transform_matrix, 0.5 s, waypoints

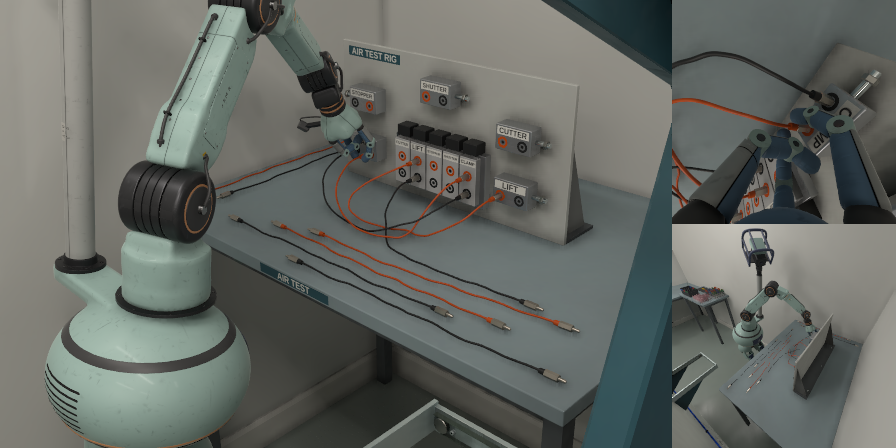R 585 216 87, 44 1 -90, 90 2 44, 26, tips 0 28 102, 15 8 145, -15 9 146. Base. Camera -644 -1115 778, 59 68 -43, 74 -67 -4
matrix: -0.027 0.896 0.443 0.585 1.000 0.023 0.014 0.216 0.003 0.443 -0.897 0.087; gripper: 0.026; thumb: 0.000 0.028 0.102; index: 0.015 0.008 0.145; middle: -0.015 0.009 0.146
base: 0.000 0.000 0.000

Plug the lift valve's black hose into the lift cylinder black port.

matrix: -0.027 0.896 0.443 0.578 1.000 0.023 0.014 0.214 0.003 0.443 -0.897 0.108; gripper: 0.025; thumb: 0.000 0.028 0.101; index: 0.015 0.008 0.147; middle: -0.015 0.009 0.147
